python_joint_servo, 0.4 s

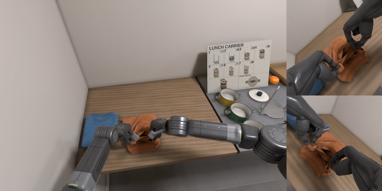R joints 90 10 -88 68 56 -61 63, 644 44 58, -1 14 -99, 99 11 1, 0, tips 16 43 123, 24 55 126, 6 52 125, -10 43 56, -22 42 51. L joints 97 33 -102 64 104 -43 -1, 670 167 56, -6 -12 -99, -87 49 0, 0, tips 15 -34 125, 23 -49 125, 9 -51 126, -11 -43 56, -22 -42 51. Torso joints 221. Base. Camera 234 210 764, 69 -20 -69, -32 -95 -4
right.servo_j([1.576, 0.170, -1.543, 1.195, 0.974, -1.064, 1.100])
right.gripper.move(0.000)
right.move_thumb(0.016, 0.043, 0.123)
right.move_index(0.024, 0.055, 0.126)
right.move_middle(0.006, 0.052, 0.125)
right.move_ring(-0.010, 0.043, 0.056)
right.move_little(-0.022, 0.042, 0.051)
left.servo_j([1.701, 0.579, -1.774, 1.116, 1.810, -0.752, -0.009])
left.gripper.move(0.000)
left.move_thumb(0.015, -0.034, 0.125)
left.move_index(0.023, -0.049, 0.125)
left.move_middle(0.009, -0.051, 0.126)
left.move_ring(-0.011, -0.043, 0.056)
left.move_little(-0.022, -0.042, 0.051)
torso.move(0.221)
base.move(0.000, 0.000, 0.000)

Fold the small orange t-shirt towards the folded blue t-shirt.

right.servo_j([1.566, 0.163, -1.554, 1.187, 0.966, -1.066, 1.113])
right.move_thumb(0.017, 0.058, 0.117)
right.move_index(0.021, 0.044, 0.122)
right.move_middle(0.005, 0.044, 0.121)
right.move_ring(-0.011, 0.044, 0.056)
right.move_little(-0.021, 0.041, 0.052)
left.servo_j([1.690, 0.576, -1.776, 1.114, 1.804, -0.746, -0.006])
left.move_thumb(0.017, -0.059, 0.116)
left.move_index(0.020, -0.038, 0.121)
left.move_middle(0.006, -0.040, 0.120)
left.move_ring(-0.010, -0.043, 0.055)
